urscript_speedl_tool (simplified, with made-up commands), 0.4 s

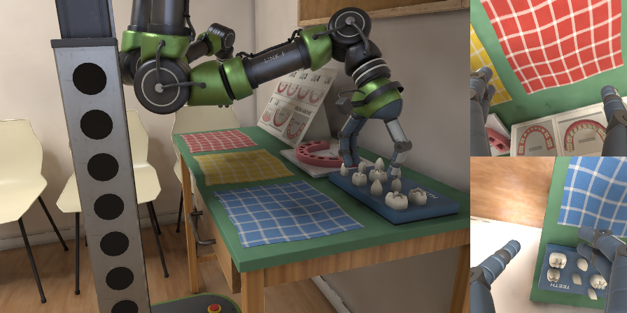R 240 221 631, 0 100 0, -53 0 85, 70, tips 0 -44 146, 12 43 147, -12 43 147. L -37 207 1357, 0 100 0, 15 0 99, 126, tips 0 75 145, 12 -74 147, -12 -74 147. Base. Camera 1147, -1 30 95, 100 4 0

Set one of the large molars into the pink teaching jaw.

right: speedl(in_tool([-0.088, 0.014, 0.016, -0.01, -0.01, 0.23]), a=5)
right: rq_move(143)
right: set_thumb([0.000, 0.033, -0.001])
right: set_index([0.000, -0.028, -0.001])
right: set_middle([0.000, -0.028, -0.001])
left: speedl(in_tool([0.000, 0.000, 0.000, 0.00, 0.00, 0.00]), a=5)
left: rq_move(0)
left: set_thumb([0.000, 0.000, 0.000])
left: set_index([0.000, 0.000, 0.000])
left: set_middle([0.000, 0.000, 0.000])
set_base([0.000, 0.000, 0.000])
